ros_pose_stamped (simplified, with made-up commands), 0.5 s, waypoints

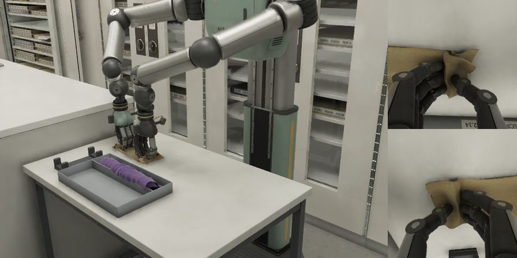R 420 -332 20, 0 1 -100, 3 100 1, 9, tips 0 -8 145, 23 24 147, 0 19 147, -23 25 147. L 426 -165 20, 0 -1 -100, 3 100 -1, 9, tips 0 6 145, 23 -24 147, 0 -22 147, -23 -16 147. Base. Camera 1324 1040 662, -65 -68 -34, -72 69 -2
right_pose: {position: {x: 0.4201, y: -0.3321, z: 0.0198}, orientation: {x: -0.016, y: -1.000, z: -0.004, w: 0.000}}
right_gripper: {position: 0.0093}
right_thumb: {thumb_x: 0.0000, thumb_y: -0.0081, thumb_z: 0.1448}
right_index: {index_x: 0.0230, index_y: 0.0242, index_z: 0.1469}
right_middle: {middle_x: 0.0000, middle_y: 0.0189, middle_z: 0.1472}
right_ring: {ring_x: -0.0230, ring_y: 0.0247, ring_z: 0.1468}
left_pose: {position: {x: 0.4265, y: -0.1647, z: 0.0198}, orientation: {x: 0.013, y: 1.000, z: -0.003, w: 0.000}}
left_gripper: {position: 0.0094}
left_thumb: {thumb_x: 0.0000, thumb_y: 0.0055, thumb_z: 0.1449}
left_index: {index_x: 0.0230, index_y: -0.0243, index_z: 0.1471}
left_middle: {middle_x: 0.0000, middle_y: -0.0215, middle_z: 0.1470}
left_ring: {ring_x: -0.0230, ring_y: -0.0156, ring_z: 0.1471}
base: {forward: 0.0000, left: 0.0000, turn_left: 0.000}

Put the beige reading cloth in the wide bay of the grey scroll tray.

right_pose: {position: {x: 0.4193, y: -0.3338, z: 0.0174}, orientation: {x: -0.017, y: -1.000, z: -0.002, w: 0.005}}
right_gripper: {position: 0.0000}
right_thumb: {thumb_x: 0.0000, thumb_y: -0.0005, thumb_z: 0.1418}
right_index: {index_x: 0.0230, index_y: 0.0182, index_z: 0.1459}
right_middle: {middle_x: 0.0000, middle_y: 0.0119, middle_z: 0.1452}
right_ring: {ring_x: -0.0230, ring_y: 0.0176, ring_z: 0.1459}
left_pose: {position: {x: 0.4270, y: -0.1627, z: 0.0173}, orientation: {x: 0.012, y: 1.000, z: 0.001, w: 0.000}}
left_gripper: {position: 0.0005}
left_thumb: {thumb_x: 0.0000, thumb_y: -0.0026, thumb_z: 0.1408}
left_index: {index_x: 0.0230, index_y: -0.0174, index_z: 0.1450}
left_middle: {middle_x: 0.0000, middle_y: -0.0154, middle_z: 0.1453}
left_ring: {ring_x: -0.0230, ring_y: -0.0087, ring_z: 0.1450}
base: {forward: 0.0005, left: 0.0008, turn_left: 0.001}
